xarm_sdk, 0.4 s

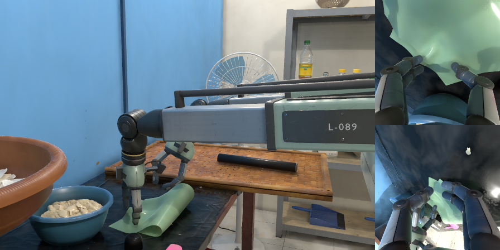R 692 -108 54, 35 44 -82, -82 -27 -50, 15, tips 0 -17 145, 12 16 146, -12 16 146. L 704 41 24, 13 -16 -98, -63 75 -21, 54, tips 0 36 145, 12 -36 147, -12 -36 147. Camera 256 808 415, 35 -92 -18, -93 -36 0
right.set_servo_cartesian([691.9, -107.9, 53.7, -148.8, 15.6, -62.6])
right.set_gripper_position(104)
right.move_thumb(0.0, -16.6, 145.3)
right.move_index(11.5, 15.7, 146.1)
right.move_middle(-11.5, 16.2, 146.3)
left.set_servo_cartesian([704.4, 41.2, 24.1, -168.1, 0.1, -140.0])
left.set_gripper_position(367)
left.move_thumb(0.0, 35.6, 145.2)
left.move_index(11.5, -35.9, 146.9)
left.move_middle(-11.5, -35.9, 146.7)

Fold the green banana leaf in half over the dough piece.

right.set_servo_cartesian([691.9, -107.9, 53.6, -148.8, 15.6, -62.6])
right.set_gripper_position(105)
right.move_thumb(0.0, -16.6, 145.4)
right.move_index(11.5, 15.8, 146.1)
right.move_middle(-11.5, 16.5, 146.2)
left.set_servo_cartesian([713.0, 42.8, 20.1, -171.2, 0.2, -127.2])
left.set_gripper_position(460)
left.move_thumb(0.0, 46.5, 145.4)
left.move_index(11.5, -39.5, 146.9)
left.move_middle(-11.5, -38.7, 146.6)
